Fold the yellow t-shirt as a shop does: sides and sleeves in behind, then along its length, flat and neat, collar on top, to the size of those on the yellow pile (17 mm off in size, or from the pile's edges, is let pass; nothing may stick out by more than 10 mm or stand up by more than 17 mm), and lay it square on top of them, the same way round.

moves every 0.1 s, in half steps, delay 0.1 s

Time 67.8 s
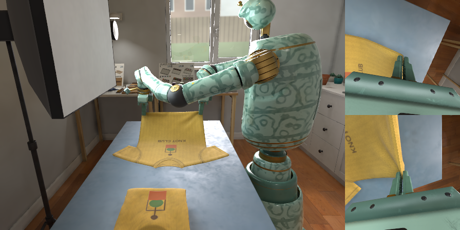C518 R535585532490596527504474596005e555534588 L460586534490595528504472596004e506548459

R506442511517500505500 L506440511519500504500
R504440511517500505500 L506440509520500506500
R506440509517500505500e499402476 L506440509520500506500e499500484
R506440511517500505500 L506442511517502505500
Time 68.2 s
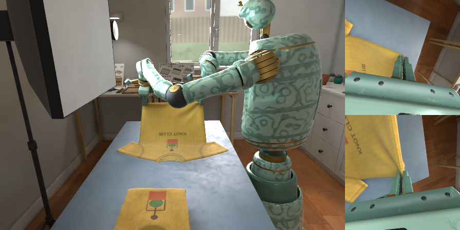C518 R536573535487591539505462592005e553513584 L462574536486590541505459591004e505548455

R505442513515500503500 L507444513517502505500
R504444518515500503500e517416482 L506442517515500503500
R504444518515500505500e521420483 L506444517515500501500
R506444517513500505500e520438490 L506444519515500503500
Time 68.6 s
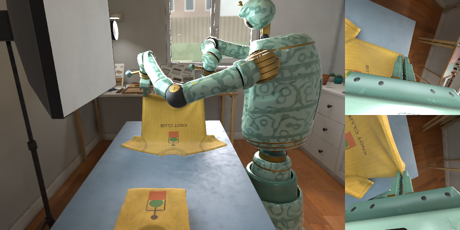C518 R537562537484587548506453588005e555499581 L462563539484585551507450586004e505546454

R504444518513500503500e523442491 L504446518515500503500
R504442520513500503500e528436488 L504440520515502503500
R506444519515500503500e534432485 L508446519515502501500
R504444518513500505500e536436485 L506444517515500503500
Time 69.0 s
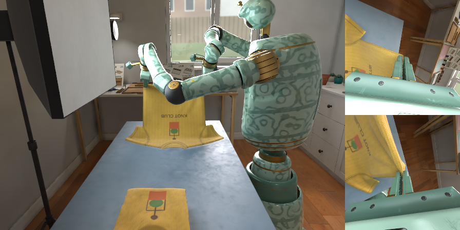C518 R538549542481580557508444582005e562482578 L464550543483578561508440579004e504542456

R504444518513500505500e533448489 L506442517515500503500
R506444517515500505500e536448487 L506444519515500503500
R506442519515500505500e541444481 L504442520515500503500
R506442517513500503500e542450485 L506442517515502503500
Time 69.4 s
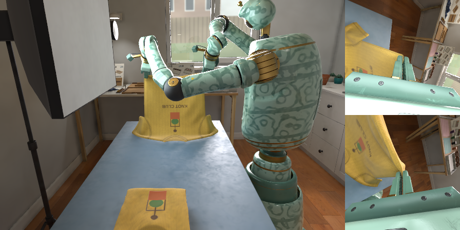C518 R539537546478573565510436576005e570470575 L464538547482570569509432572004e503539457

R506442517513500503500e539458490 L506442517515502503500
R504444518513502505500e535466491 L506444517515500501500
R504444518513502505500 L506444517515500501500
R504444518515500505500 L506444517517500503500
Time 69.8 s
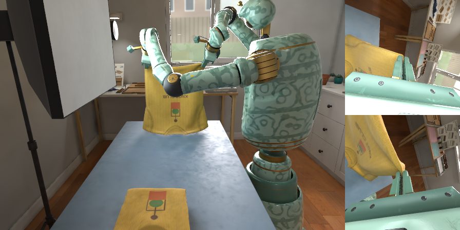C518 R540525550476566571513429570005e578462573 L465526551481562576511425565004e503536460

R506442517515500505500 L506442517517500503500
R506446517513500503500 L505446515515500503500
R504466509507500503500 L504466509
hold
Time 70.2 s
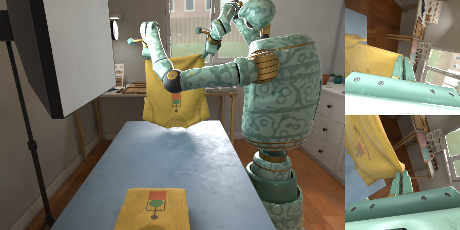C518 R541514553474558577515424563005e585457572 L466514554480553582512418556004e502533462

R500498500
R500500500502500500500
hold
hold
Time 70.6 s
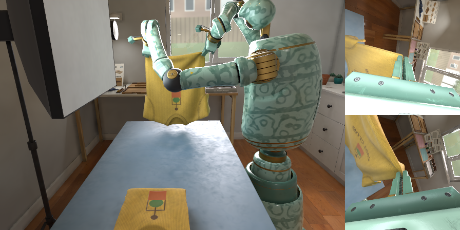C518 R541513553474558578515423562005e585457571 L466514554480553582512418556004e502533462

hold
hold
hold
hold
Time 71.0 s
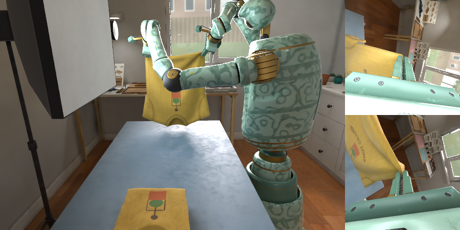C518 R541513553474557578515423562005e585457571 L466514554480553582512418556004e502533462

hold
hold
hold
hold
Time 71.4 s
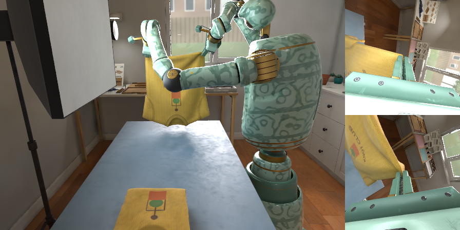C518 R541513553474557578515423562005e585457571 L466514554480553582512418556004e502533462

hold
hold
hold
hold
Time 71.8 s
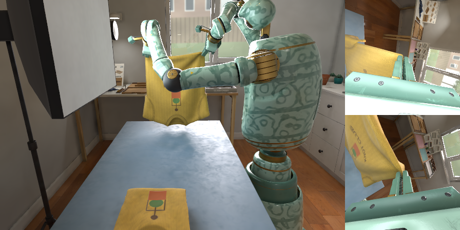C518 R541513553474557578515423562005e585457571 L466514554480553582512418556004e502533462

hold
hold
hold
hold
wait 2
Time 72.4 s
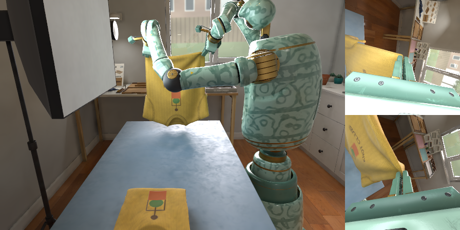C518 R541513553474557578515423562005e585457571 L466514554480553582512418556004e502533462

hold
hold
hold
hold
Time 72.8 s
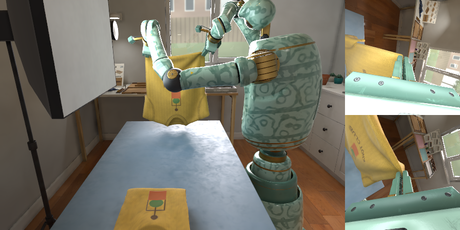C518 R541513553474557578515423562005e585457571 L466514554480553582512418556004e502533462

hold
hold
hold
hold
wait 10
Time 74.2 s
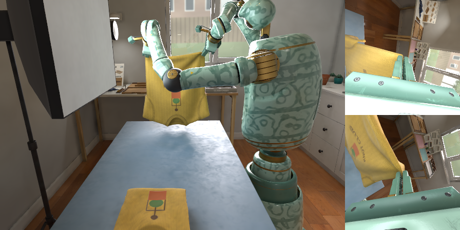C518 R541513553474557578515423562005e585457571 L466514554480553582512418556004e502533462

hold
hold
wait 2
R503506483494500499500 L501504485498500500500
R502512469488498500500 L500510469494500499500
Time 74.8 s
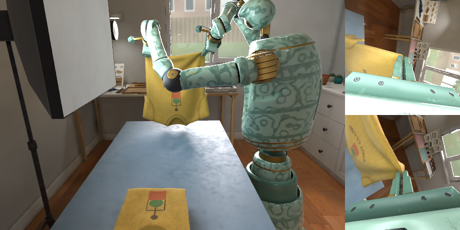C518 R541513553474558577515423562005e585457571 L466514554480553582513418556004e502533461

R500514461484498499500 L500514459494500499500
R500514461484498499500 L500514461494502499500
R503516463485498499500 L501514463493502497500
R502516461485498499500 L501514463493500497500
